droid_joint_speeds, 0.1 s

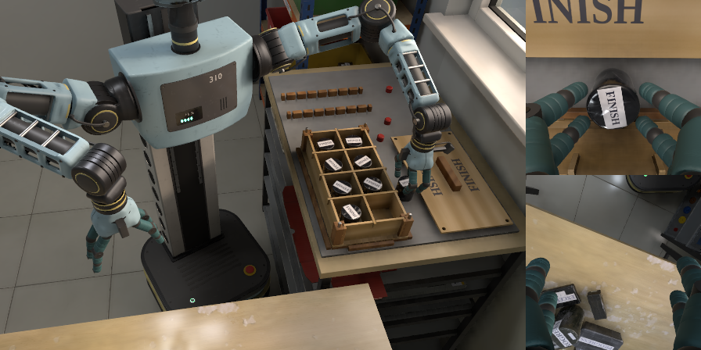R joints -4 121 13 126 -60 78 127, 364 -304 206, 0 0 -100, 0 100 0, 112, tips 19 -66 131, 19 66 131, -19 66 131, -19 -66 131. L joints -43 114 23 95 -73 66 -8, 454 436 67, 0 0 -100, 92 -39 0, 46, tips 19 31 131, 19 -31 131, -19 -31 131, -19 31 131. Torso joints 643. Base. Camera 956 -367 980, -58 38 -72, 53 85 2

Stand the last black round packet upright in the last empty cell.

[0.00, 0.00, 0.00, 0.00, 0.00, 0.00, 0.00, 0.00, 0.000, 0.000, 0.000, 0.000, 0.000, 0.000, 0.000, 0.000, 0.000, 0.000, 0.000, 0.000, 0.00, 0.00, 0.00, 0.00, 0.00, 0.00, 0.00, 0.64, 0.000, -0.048, 0.000, 0.000, 0.051, 0.001, 0.000, 0.046, 0.001, 0.000, -0.041, 0.001, 0.000, 0.000, 0.000, 0.00]
